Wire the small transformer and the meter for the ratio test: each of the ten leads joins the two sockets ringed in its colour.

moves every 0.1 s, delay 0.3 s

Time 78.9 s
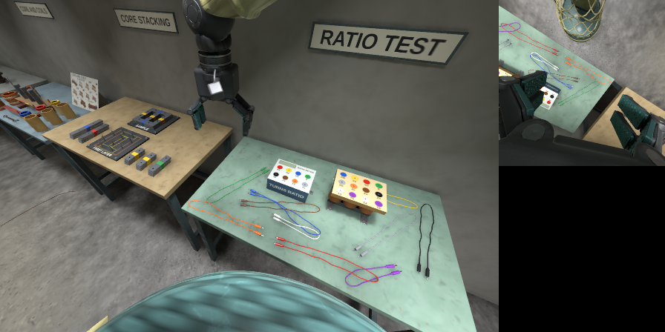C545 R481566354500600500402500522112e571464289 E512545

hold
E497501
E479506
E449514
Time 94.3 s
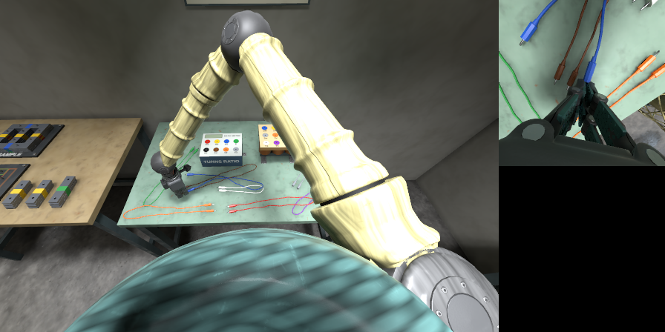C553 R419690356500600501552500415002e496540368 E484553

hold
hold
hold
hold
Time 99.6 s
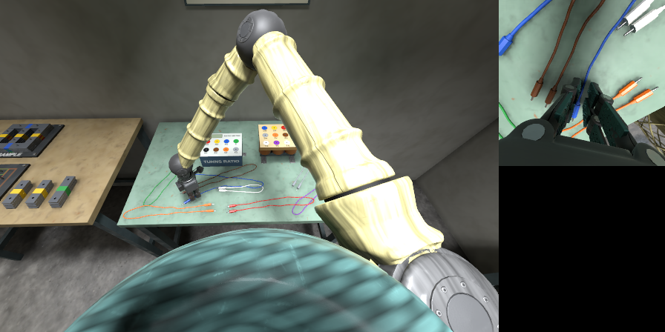C553 R432696357497600498559500419016e504542372 E484553

R500504500500500500492
R500504500500500500485
hold
R500503500
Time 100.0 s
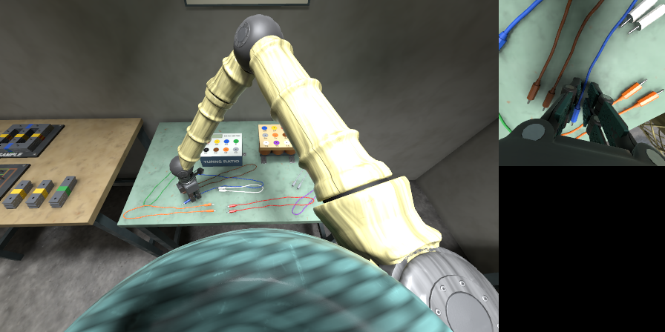C552 R431698357498600499559500419014e502543372 E484553

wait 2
R501497500
R503489502
R510477507500498501500
R518467514500494500500
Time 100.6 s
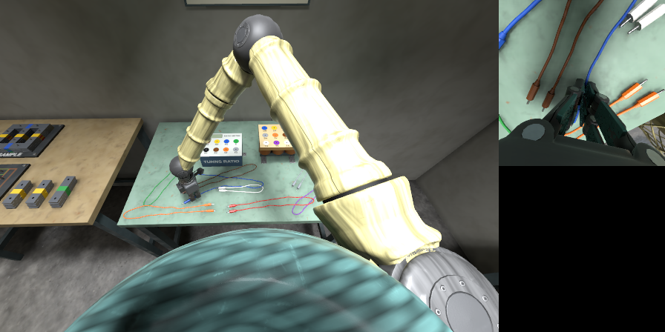C552 R432698357498600499559500419005e502543372 E484553

R529462521501486500500
R536461527503477500500
R539464530507470500500
R539466531512465499500
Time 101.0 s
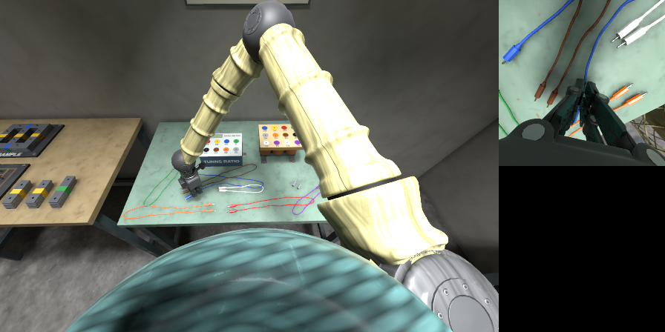C552 R436689360497600499562501422005e510536372 E484553

R539467533516463499500
R538470533518464499500
R537474535520465499500
R536476535521467499500
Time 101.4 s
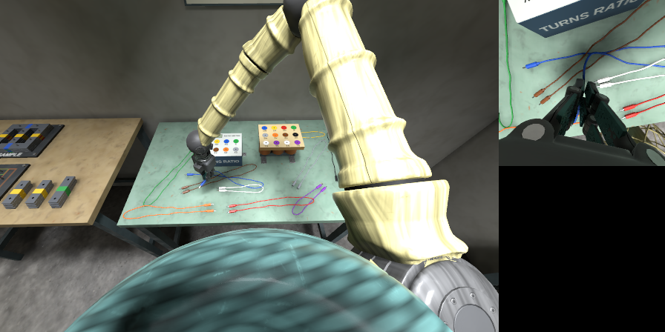C553 R455671375495599511592509463005e534517370 E484553

R535479534520472500500
R535480535521475501500
R535481536522480503500
R534481536523484504500
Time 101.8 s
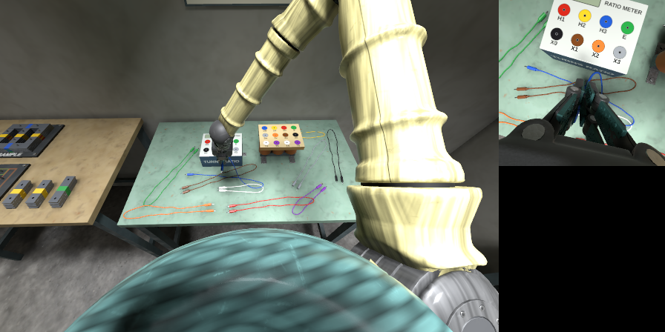C553 R471660390484592535598511516005e551507366 E484553

R535482537524490505500e576529497
R534482537523497508500e572535494
R535481538525504510500e571547494
R538479541527511512500e562555495
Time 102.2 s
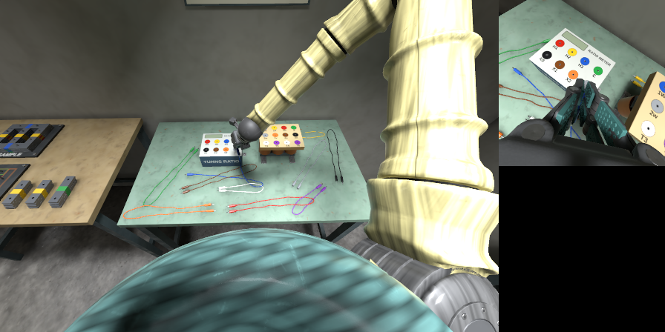C553 R484652403470579553590505544005e576512365 E484553

R540479541529518512500e541554500
R538480539531524510500e515549509
R533483534530526508500e494543516
R526490527525523505500e480535519
